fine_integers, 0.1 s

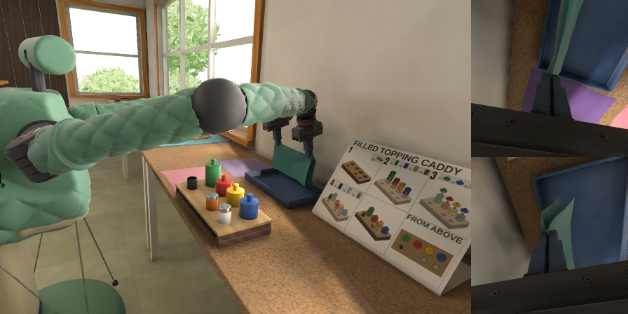R 946 -375 958, 26 0 -97, -97 -1 -26, 2. L 945 -175 957, 25 0 -97, -97 0 -25, 2. Base. Camera 216 -1124 1235, 46 84 -29, 89 -46 5
94610,-37491,95800,-20896,20747,-2742,207,94511,-17464,95721,-20857,20828,-2641,202,0,0,0

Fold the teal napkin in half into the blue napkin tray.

94853,-38445,95208,-20904,20751,-2742,270,94812,-18498,95175,-20845,20817,-2674,50,-1,-8,-3
